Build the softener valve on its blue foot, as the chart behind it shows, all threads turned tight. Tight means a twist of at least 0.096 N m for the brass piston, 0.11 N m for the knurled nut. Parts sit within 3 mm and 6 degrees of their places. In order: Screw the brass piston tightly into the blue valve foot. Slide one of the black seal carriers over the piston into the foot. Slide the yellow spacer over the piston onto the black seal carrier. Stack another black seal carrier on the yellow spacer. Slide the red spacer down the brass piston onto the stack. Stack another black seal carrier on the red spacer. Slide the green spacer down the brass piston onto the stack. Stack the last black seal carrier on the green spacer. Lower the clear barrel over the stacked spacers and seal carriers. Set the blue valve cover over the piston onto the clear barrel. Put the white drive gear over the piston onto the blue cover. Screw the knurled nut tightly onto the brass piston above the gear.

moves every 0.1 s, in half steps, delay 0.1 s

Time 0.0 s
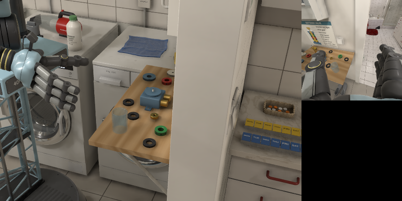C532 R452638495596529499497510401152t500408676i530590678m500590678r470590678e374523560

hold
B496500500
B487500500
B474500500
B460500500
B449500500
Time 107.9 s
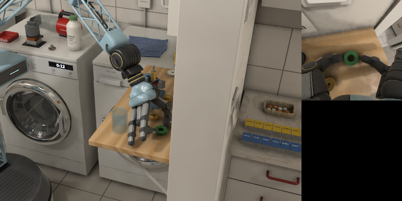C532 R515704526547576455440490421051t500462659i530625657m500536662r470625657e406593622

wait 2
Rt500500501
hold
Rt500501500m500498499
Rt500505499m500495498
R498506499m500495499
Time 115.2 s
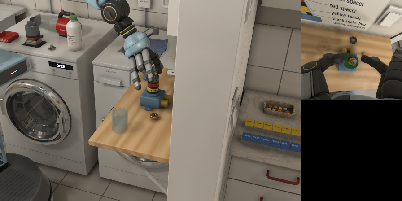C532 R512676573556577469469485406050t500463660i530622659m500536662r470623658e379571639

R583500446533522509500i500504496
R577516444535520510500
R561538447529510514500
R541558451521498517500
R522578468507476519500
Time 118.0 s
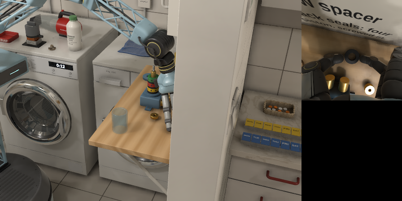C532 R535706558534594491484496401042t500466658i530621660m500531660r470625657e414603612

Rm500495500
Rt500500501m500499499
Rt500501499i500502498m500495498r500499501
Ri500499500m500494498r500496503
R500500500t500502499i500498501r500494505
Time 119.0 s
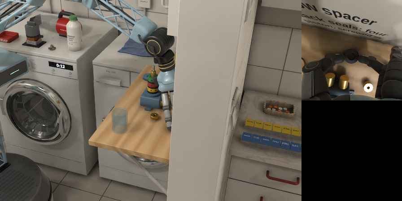C532 R534703558534594491484496401036t500469658i530616664m500527660r470616664e412601612

R447436448504516482500t500504499i500493505m500495499r500492505
R438428449505520476500i500495503r500492505
R436422457506520474500i500496503m500495498r500494504
R437418475508518475500i500496502r500495503
R441414499508516479500r500498501
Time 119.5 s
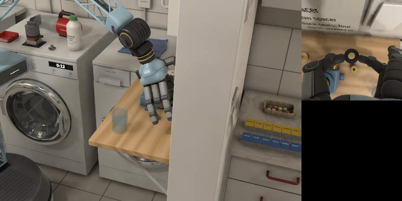C532 R521686546549587489471504405035t500469658i530609669m500528661r470604672e396583609

R446416530505510489500i500499501
R456420556501502498500i500497501
R470434579497492512500t500504498m500494497r500499500
R482448589493484523500i500498501m500493497r500496502
R493466594492478531500t500505498i500494503m500492497r500495502
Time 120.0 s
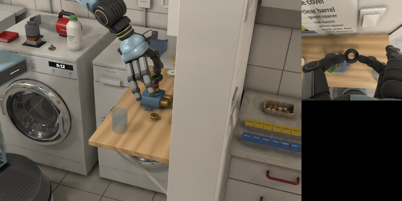C532 R508665555555583488466509406035t500469658i530604672m500528660r470602673e377568615

R498480588491476533500t500506497i500493504m500491496r500495502
R500498566493478530500i500494503m500490496r500496502
R503512546495482524500t500507497i500496502m500489496
R502514523498490514500i500497501
R502508510499496506500t500506497m500491496r500499501
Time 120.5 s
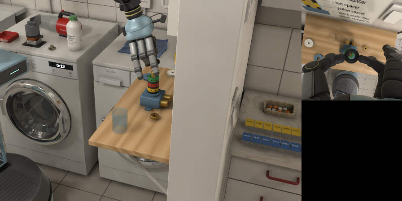C532 R507662573536593491483497402035t500469658i530597675m500528660r470596676e379570624

Rt500504498m500494497
Rt500503499i500502499m500495498r500502499
Ri500505498r500504498
Ri500506497r500505497
R500504500r500505498
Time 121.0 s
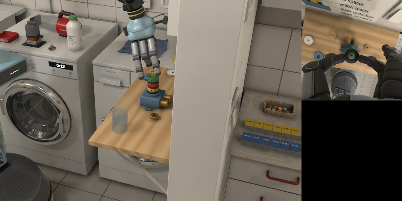C532 R507663575533594491485496401035t500469658i530597675m500528660r470597675e381571624

R499512502
R499524502
R499532502i500502499r500501499
R500536500
R500532500
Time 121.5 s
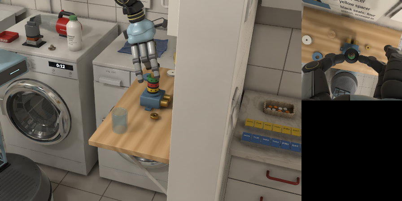C532 R507667575533594491485496401035t500469658i530601673m500528660r470602673e382571624

R500528500
R500528500
R500528500m500494498
R500522500m500495498
R500512500
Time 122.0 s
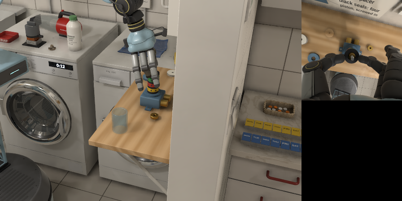C532 R507675575533594491485496401035t500469658i530602673m500528660r470603672e384573624

R500506500
Rm500494498r500499500
Rt500504498i500498501m500493498r500497501
Rt500505498i500495502m500492498r500495502
R500502500t500502499i500498501m500496499r500499501
Rt500500501i500502499m500499500r500502499
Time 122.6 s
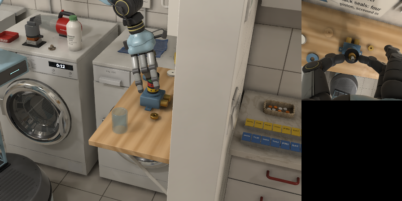C532 R507676575533594491485496401035t500469658i530599674m500528660r470599674e384573624

Rt500499500m500501500
Rr500502499
Rt500498500m500502500
Rt500498500m500502500
Rt500495500i500502499m500506500r500502499
Rt500492505i500512493m500510505r500512493
Rt500490510i500515491m500511510r500516489
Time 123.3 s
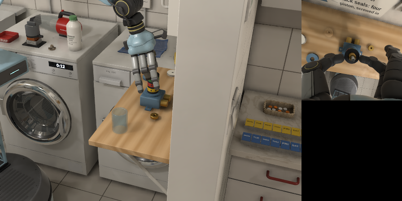C532 R507677575533594491485496401041t500467658i530602672m500531660r470603672e384573624

Rt500490513i500515489m500510514r500516489
Rt500492511i500511491m500506511r500511492
Rt500496507i500508494m500503507r500507495
Ri500505496r500503497
Rm500500501
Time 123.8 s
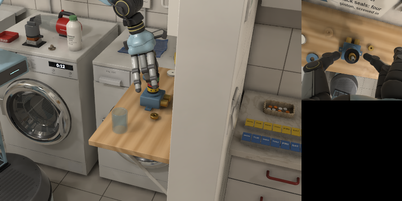C532 R507677575533594491485496401070t500453674i530622659m500546676r470623658e384573624

Ri500501499r500502498
Rr500503497
Rt500499500r500503497
Rt500499500r500505496
R500498500
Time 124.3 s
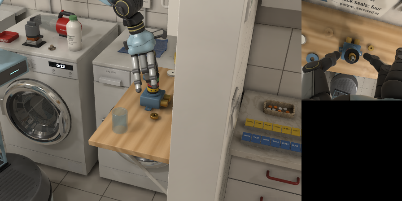C532 R507677575533594491485496401070t500453674i530624657m500546677r470620661e384573624

hold
R495488502501502498500
R488474503500504496500
R471458504497508492500
R449450500494512488500
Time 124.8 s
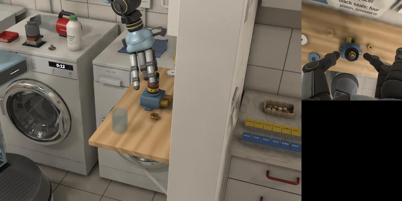C532 R505673575535593490482496402070t500452674i530624657m500546677r470623658e382572625

R431456487495516487500
R423468461494518484500
R430488438495518482500
R439502423496516485500
R451514413496516485500
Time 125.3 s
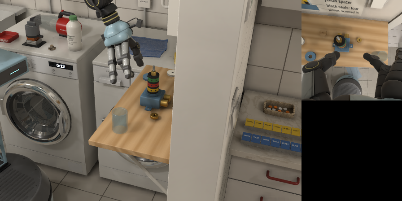C532 R489665566546587481468496405070t500452674i530624657m500546677r470623658e363561626

R460524408496514485500
R469534406497512488500
R476538407497512488500e515506467
R483546410497512488500e529512472
R487554416499510488500e536518466
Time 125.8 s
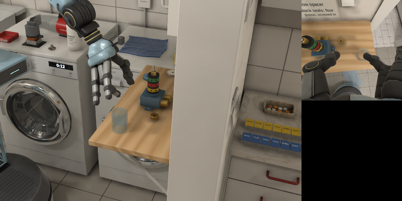C532 R480673543553580473457498410070t500452674i530624657m500546677r470623658e360559618

R492554428498508490500e531518457
R496552447499506493500e522514453
R499536473e512508461
R500518491e503504479
Re498500495
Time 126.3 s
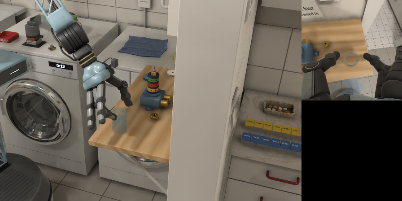C532 R479684529556577469452500412070t500452674i530624657m500546677r470623658e367563608

hold
hold
hold
R499516502
R499532506
R498542504
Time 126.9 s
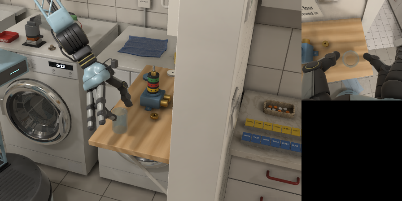C532 R479685529556577469452500412070t500452674i530624657m500546677r470623658e367563607

R499540502
R498532499
R500524500
hold
R499504502501500498500
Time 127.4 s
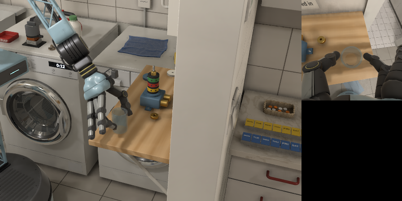C532 R479695530556577469452500412070t500452674i530624657m500546677r470623658e368565599

R500500500
hold
Rt500502497m500498497r500501499
Rt500505493m500495493
Rt500505493m500495493
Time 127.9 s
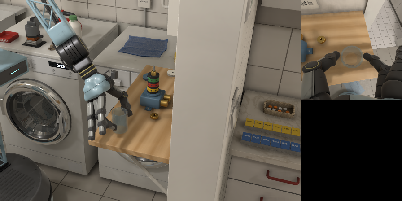C532 R479695530557577469452500412067t500453673i530624657m500544675r470623658e368565598

Rt500504492m500496492
Rt500504493m500496492
Rm500496492
Rt500502497m500496494
Rm500499500
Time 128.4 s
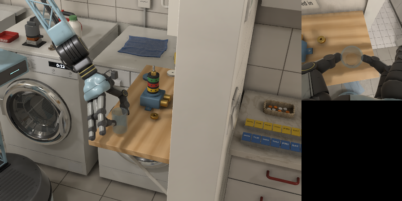C532 R479695530557577469452500412052t500461662i530624657m500536662r470623659e368565598

Rt500499505i500498502m500497501r500501499
Rt500501505i500493506m500494500r500497502
R500498500t500503504i500493506m500491498r500493506
R500490500t500505501i500492506m500494499r500492506
R499480502t500507496i500492506m500493496r500494505
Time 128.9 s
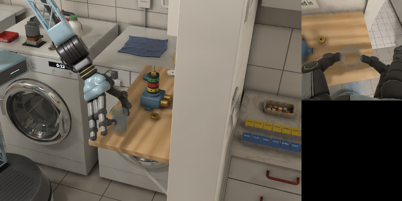C532 R479695530557577469452500412051t500460666i530619661m500533662r470617664e368565598

R505466509500498500500i500492506r500495504
R510454516500496500500i500492505r500494504
R519440531499494502500i500492505r500496502
R524430542499492502500i500492505
R530422554499490502500t500505498i500492505m500493498
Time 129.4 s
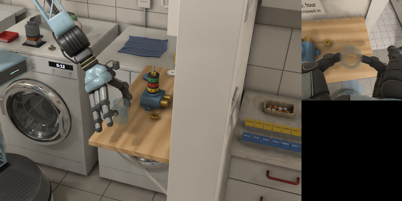C532 R481686533557577471454500411049t500461664i530607670m500534661r470605672e367563607

R532418555500490500500i500492504
R533420557500490500500
R536422559500490500500
R537426562500490500500i500497501m500494498
R539430563500490500500
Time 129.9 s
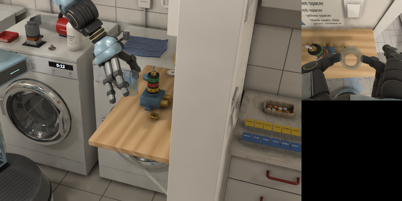C532 R489666547559577476462500407050t500461663i530597675m500534661r470602674e362560620

R543436569500488500500
R547446573500488500500
R551464575500488500500
R552480573500490500500
R545500559499492497500
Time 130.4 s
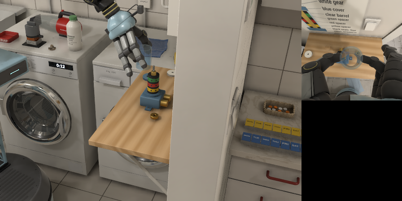C532 R500651565561577482472500404050t500461663i530595676m500534661r470602674e361560627

R532514540501494498500
R515516520
R506508505
hold
hold
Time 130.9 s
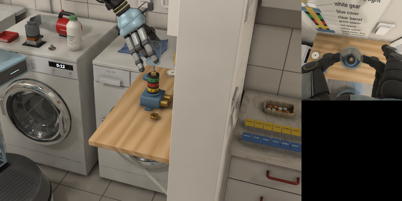C532 R508653575562577485476500403050t500461663i530595676m500534661r470602674e365562629

R501512498
R501524498
R501542498
R501550498
R500544500
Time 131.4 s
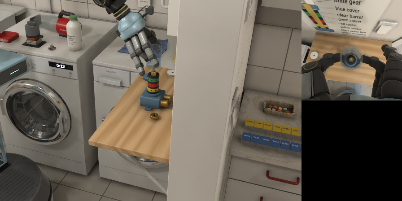C532 R508657575562577485476500403050t500461663i530595676m500534661r470602674e367563629

R500534500
R498526499
R500526500
R500532500
R498540499
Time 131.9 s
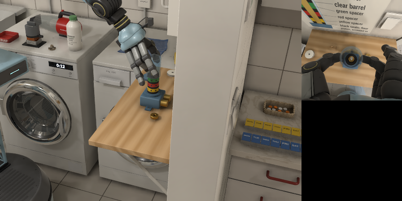C532 R508666575562577485476500403050t500461663i530595676m500534661r470602674e370564627

R498546499
R500550500
R500550500
R500548500
R498534499
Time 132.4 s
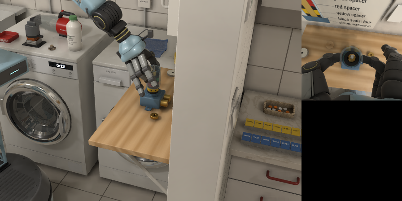C532 R508678575562577485476500403050t500461663i530595676m500534661r470602674e374566624

R498522499
R499508502500498500500
hold
hold
R500504500500500500500
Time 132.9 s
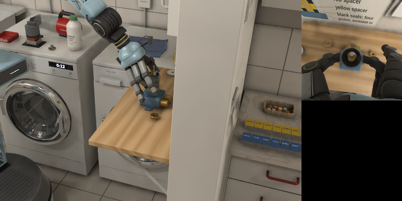C532 R508683574563577485477500403049t500461663i530595676m500534660r470602674e376567621

hold
Rt500506497m500495499r500505497
Rt500502500m500498500r500502499
Rt500500501m500500501r500501500
Rm500501500
R499502502t500499502m500501501r500499500
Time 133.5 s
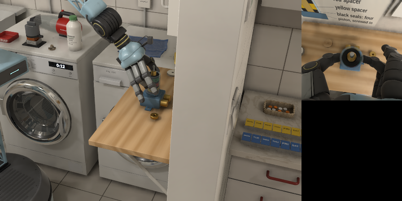C532 R508683574563576485476500403051t500461663i530595676m500535661r470603674e376567621

Rt500499502m500501501r500498501
Rt500496505i500505497m500504507r500502499
Rt500496506i500513493m500506510r500509495
Rt500498503i500517491m500504507r500514490
Rt500500499i500516491r500515489
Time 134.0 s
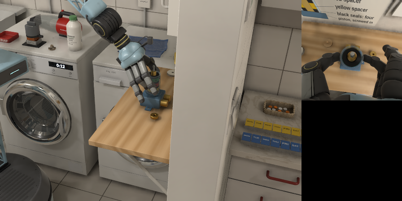C532 R508683575563577485477500403060t500457668i530600673m500540668r470605672e376567621

Rt500501498i500514490m500499500r500514489
Ri500512491r500510492
R497498501i500509493r500506495
R485498504
R466500511r500501499
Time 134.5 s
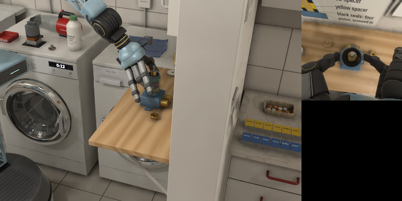C532 R508683575563577485477500403062t500457668i530623659m500541670r470623658e375567622

R440512518499498502500i500501499
R422526529497494505500
R412536540498492508500r500502498
R415536553498492508500
R429532566498490510500
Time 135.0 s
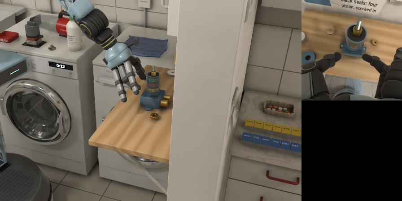C532 R492688581561578486480498402061t500457668i530624657m500541670r470623659e366562620

R450528578497490512500
R484520590498488513500e499502557
R515512595498488513500e515510558
R543506591498490510500e529520560
R561504591498492508500
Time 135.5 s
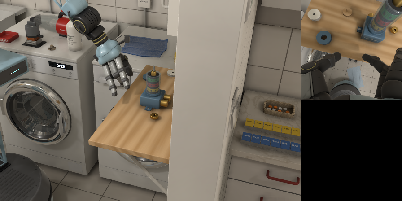C532 R483694601555583490489495401061t500457668i530625657m500541670r470623659e361560630

R573504585498492508500
R575504575499492506500
R566508558498494504500
R549510541499496502500
R527506522
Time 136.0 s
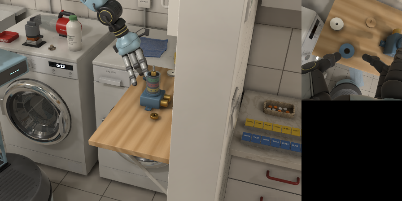C532 R500696621550586492496493400061t500457668i530625657m500541670r470623659e373569645

R510502507
hold
hold
R501514498
R500526496
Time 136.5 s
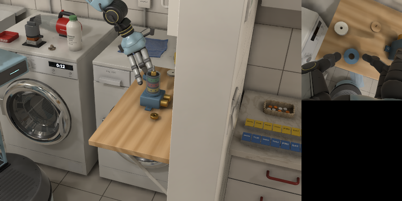C532 R503696624550586492497493400061t500457668i530625657m500541670r470623659e376571647

R500532496
R501524498
R500516500
R500512500
R498508499
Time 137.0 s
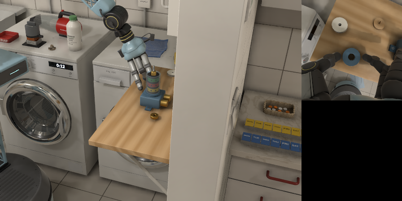C532 R504702624550586492497493400061t500458667i530625657m500541670r470623659e379573646

hold
hold
R498516499t500502495m500496495r500502498
R498522499t500504493m500495493
Rm500495493
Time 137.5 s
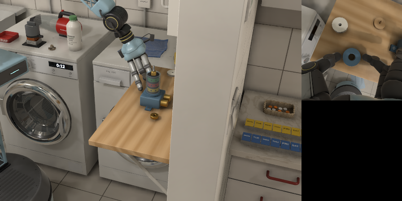C532 R504703624551586493497494400059t500458666i530625657m500540669r470623659e379573645

R497516496t500503496m500496494
Rm500496496
Rt500502499m500496498
Rt500502500m500496500
R498502499t500500505i500499501m500496499r500502498
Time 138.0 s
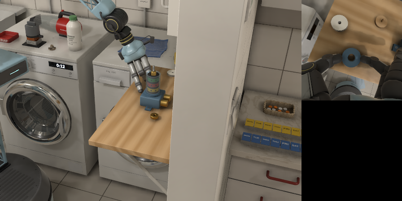C532 R504705624550586493497493400048t500462658i530625657m500533660r470622659e380573645

Rt500501505i500496503m500495499r500499501
R500500500t500503502i500495504m500494498r500498502
Rt500504499i500494505m500493498r500497502
Ri500492506m500492498r500497503
R500500500t500505498i500492506m500491497r500496503
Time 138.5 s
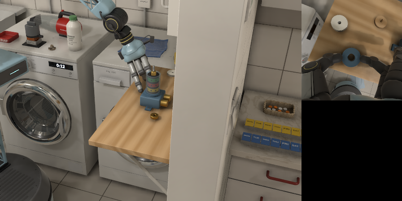C532 R504704624550586493497493400046t500463660i530620661m500532660r470620661e380573645

R500498500t500505498i500492506m500490497r500492506
R500490500t500506497i500492505m500490496
R498480499i500493504m500489496r500492506
R496464500t500507497i500494503m500488496r500492505
R490446498i500493504r500493505
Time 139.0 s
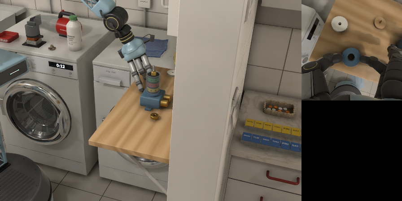C532 R503702624550586492497493400045t500463660i530606670m500531661r470612668e378572646

R483422494497498501500t500508496i500493504m500487495r500493504
R478406485i500493504r500494504
R477396474497498501500
R480398457497500501500i500496502r500496502
R489406444495500502500r500499500
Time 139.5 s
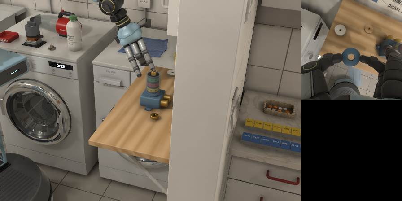C532 R499683621550586492499491400045t500463659i530598675m500531661r470603673e367565645

R497416432r500499500
R505430418i500498500r500498501
R513442407r500496502
R520458401503500499500
R526472399
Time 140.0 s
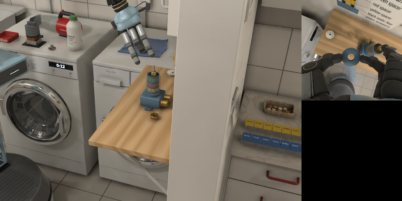C532 R499662603549586490499489401045t500463659i530594676m500531661r470599675e361561637

R527486396504502500500
R529498401504502500500r500498501
R526510422
R517514446502500496500
R508510475
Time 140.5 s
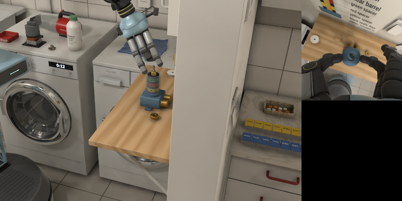C532 R506660578549587492498492400045t500463659i530594676m500531661r470597676e371565626

R502504490
R500500500500500500500
hold
hold
R503508499503500512500
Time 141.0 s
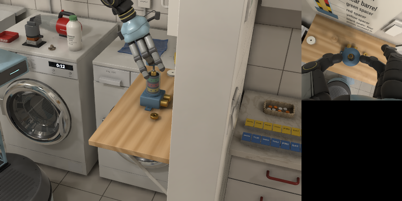C532 R507661575550586493498493400045t500463659i530594676m500531661r470596676e372566624

R504518500508500526500
R508532497509500528500
R504540495507500523500
R501536498505500513500
R502530501e522514506
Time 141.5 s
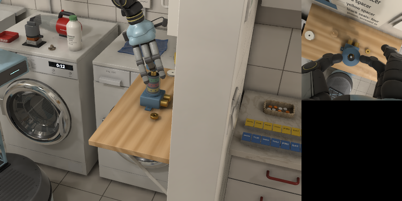C532 R508667574535594497499498400045t500463659i530594676m500531661r470596676e383572624

R500524500e512508508
R499522502e507504503
R498514499
R498504499
hold
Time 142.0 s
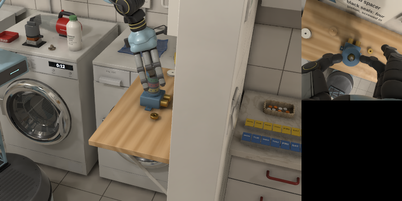C532 R508672574533594498499499400045t500463659i530594676m500531661r470596676e386574624

hold
Rt500504498m500494498
Rt500501500m500499500
Rt500500501m500501500
Rt500499501
Rt500499502m500502500
Rt500498503i500502499m500502500r500502499
R500500500t500493509i500506498m500507505r500505497
Rt500494508i500517491m500509509r500516491
Rt500497505i500520489m500506506r500517490
